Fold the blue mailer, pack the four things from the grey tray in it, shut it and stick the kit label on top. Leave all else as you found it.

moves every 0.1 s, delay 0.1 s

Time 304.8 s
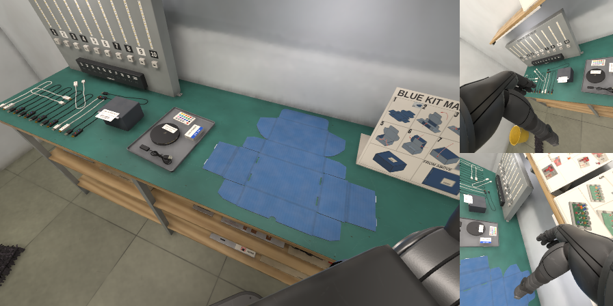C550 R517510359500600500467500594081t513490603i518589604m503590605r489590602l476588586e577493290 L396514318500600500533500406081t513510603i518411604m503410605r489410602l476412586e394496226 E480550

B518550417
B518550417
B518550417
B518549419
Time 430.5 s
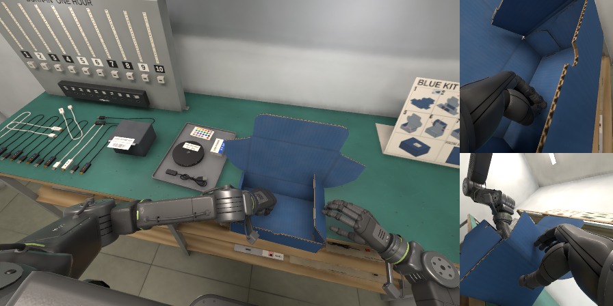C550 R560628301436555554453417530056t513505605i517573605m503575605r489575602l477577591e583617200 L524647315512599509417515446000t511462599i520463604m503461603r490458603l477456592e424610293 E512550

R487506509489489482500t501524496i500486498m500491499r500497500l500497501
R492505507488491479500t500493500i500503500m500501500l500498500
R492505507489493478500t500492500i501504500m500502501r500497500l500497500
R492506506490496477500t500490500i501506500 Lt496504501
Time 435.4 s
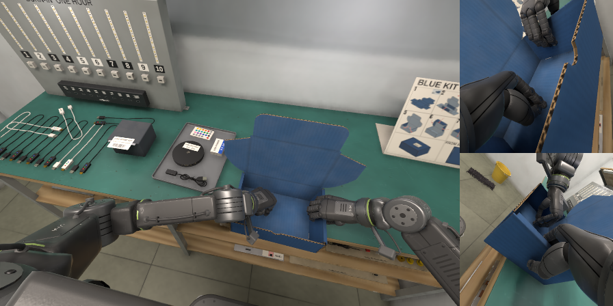C550 R559640305492598518407486533011t513531603i516554605m504555604r490557602l477557592e608603222 L524647315512599509417515446000t511462599i520463604m503461603r490458603l477456592e424610293 E512550

Rt500498500i500504500m500504500r500503500l500502500
Rt500498500i500504500m500504500r500503500l500503500
Rt500498500i500504501m500504501r500504500l500504500
R500500500t500498500i500501501m500501501r500501500l500502500
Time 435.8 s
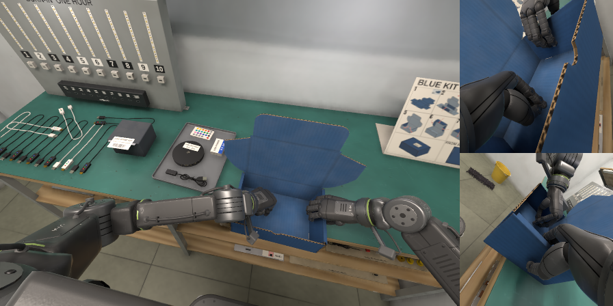C550 R559640305492598518407486533018t513528603i517558605m504559605r490560602l477559592e608603222 L524647315512599509417515446000t511462599i520463604m503461603r490458603l477456592e424610293 E512550

R501501500500501501500m500498500r500499500
R502503500t500498500i500499500m500498500r500497500
R502505501t500496501
R501506501t500495501
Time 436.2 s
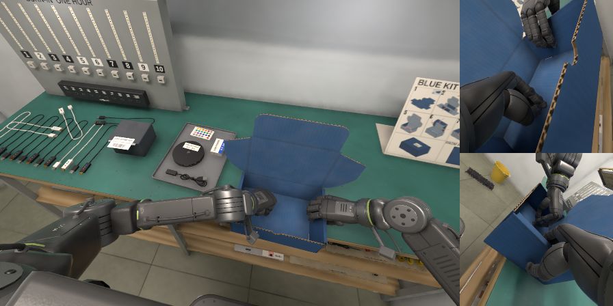C550 R559641305491598518407485534021t513526603i517559606m504559605r490560602l477561592e608603222 L524647315512599509417515446000t511462599i520463604m503461603r490458603l477456592e424610292 E512550

hold
R500503500
hold
Rt500502501i500495500m500496500r500501501l500497500
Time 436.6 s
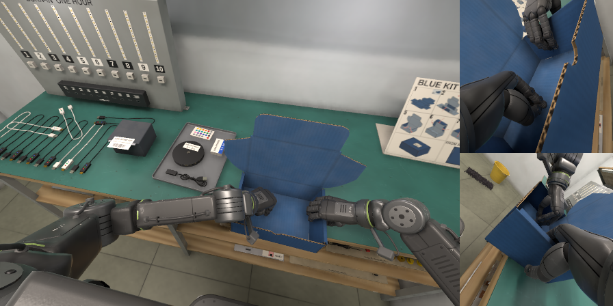C550 R560642306491598518407485534025t512521604i517559606m504559605r490560602l477561592e607603222 L524647315512599509417515446000t511462599i520463604m503461603r490458603l477456592e424610292 E512550

Rt500503501i500494500m500495500l500495500
Rt500504501i500496500m500499500
Rt500505500i500499499l500501500
Rt500506499
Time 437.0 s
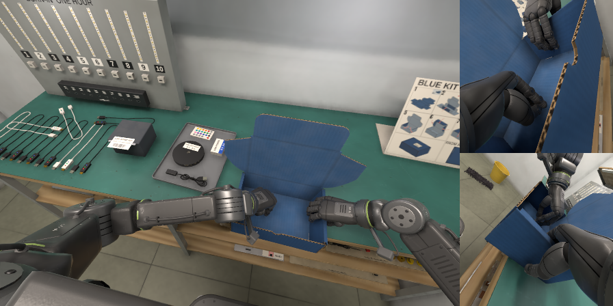C550 R560642306491598518407485534020t513524605i518556606m504557606r490561603l477558592e607603222 L524647315512599509417515446000t511462599i520463604m503461603r490458603l477456592e424610292 E512550

Rt500506499
Rt500505500
Ri500499500
Rt501508497i500494499m500496499r500498499
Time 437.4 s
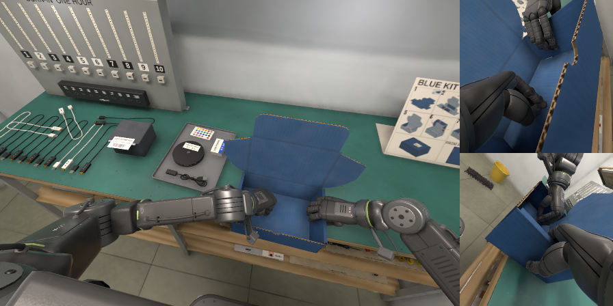C550 R560642306491598518407485534016t513529605i518557606m504559606r490561603l477560592e607603222 L524647315512599509417515446000t511462599i520463604m503461603r490458603l477456592e424610292 E512550

Rt503524488i499485495m500491497r500496499l500499500
R500500500t506536477i499477491m500486495r500494498l500498500
Rt506537475i499476490m500486494l500497500
Rr500495499
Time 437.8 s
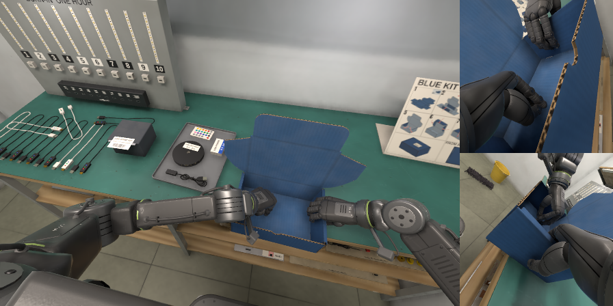C550 R560642305491598518407485534005t513534603i517551604m503553604r490557601l477559592e607603222 L524647315512599509417515446000t511462599i520463604m503461603r490458603l477456592e424610293 E512550

R498498500501500501500t506534477i500482492m501491497r500497500l500498500 Lt496504501
Rr500497500l500498500 Lm499496503
Rr500496499l500498500
Rm500491496
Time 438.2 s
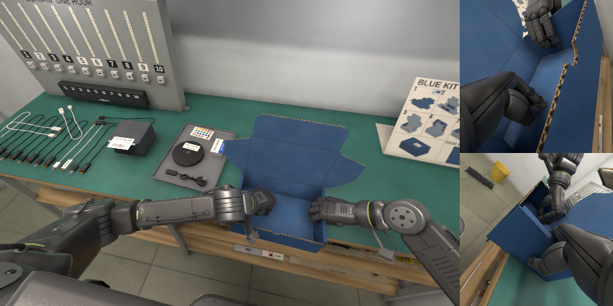C550 R560642306491598519407485534004t513535603i520550604m504552604r490555601l477558592e607603221 L524647315512599508417515446000t511462599i520463604m503461603r490458603l477456592e424610292 E512550

hold
hold
hold
R499500500500500500500
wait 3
R500500500500500500500
hold
Rr500496499l500498500
hold
Rt505531480i497484493m500492496
Rt502515493i498493497m500496498r500498500l500499500
R499500500t500499500i501500500m500500501r500501500l500501500
R499503500i501501500m500501500
R498507500500501501500t500499500i501501500m500501500r500501500l500502500
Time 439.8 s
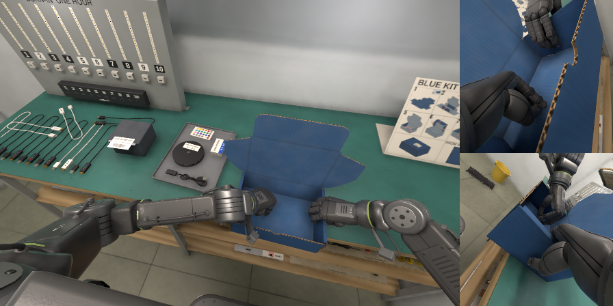C550 R560642306491598519407485533006t513534603i519551604m503553605r489555602l478558592e607603222 L524647315512599509417515446000t511462599i520463604m503461603r490458603l477456592e424610293 E512550

R498510500r500501500
R498511500
R499511500t500502499
R500511500t501503499i500498500m500499500r500498500
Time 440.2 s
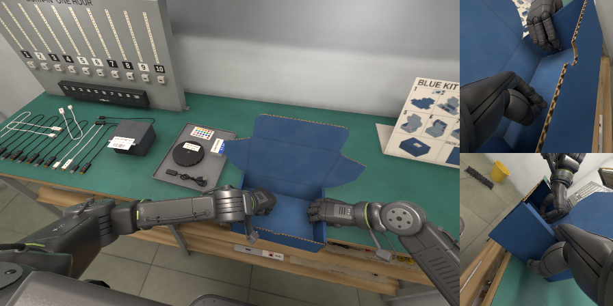C550 R560645306491598519407485534009t513531604i520552604m503554605r489556602l477560592e607604221 L524647315512599509417515446000t511462599i520463604m503461603r490458603l477456592e424610293 E512550

R500511500t501504499i500497500m500497500r500497500l500499500
Rr500496500
Rt501505499r500496500
Rt502506498
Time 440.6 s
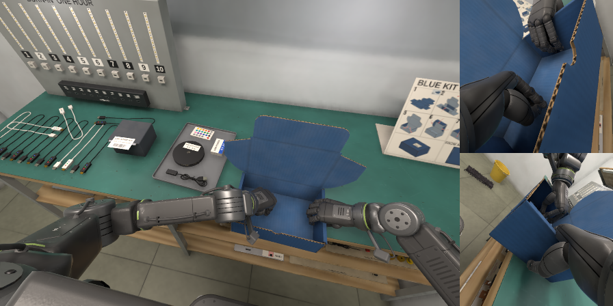C550 R560646306491598519407484534008t512530603i520550604m504552605r489554602l477560592e606604222 L524647315512599509417515446000t511462599i520462604m503461603r490458603l477456592e425610293 E512550

Rl501498500
Rt502507498
Rt502507498r500499499
Rr500498499
